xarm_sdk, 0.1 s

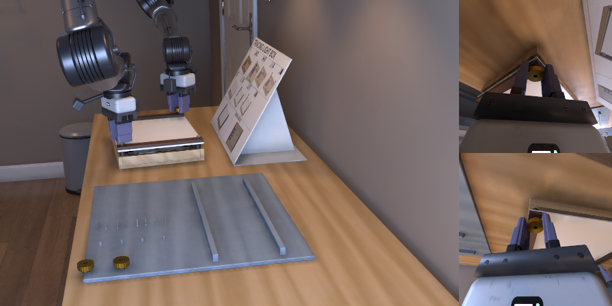R 124 -164 85, 0 0 -100, -43 90 0, 26. L 293 125 77, 0 0 -100, 73 -68 0, 27. Base. Camera 167 -1682 521, 14 94 -31, 99 -16 -3
right.set_servo_cartesian([123.7, -164.3, 84.7, -179.8, 0.0, -154.6])
right.set_gripper_position(236)
left.set_servo_cartesian([292.9, 124.6, 77.4, 180.0, 0.1, 47.0])
left.set_gripper_position(241)
base.move(0.0, 0.0, 0.0)

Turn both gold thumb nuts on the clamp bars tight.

right.set_servo_cartesian([124.3, -166.5, 84.7, -179.8, 0.0, -154.7])
right.set_gripper_position(2)
left.set_servo_cartesian([293.0, 124.9, 77.8, 180.0, 0.1, 47.0])
left.set_gripper_position(3)
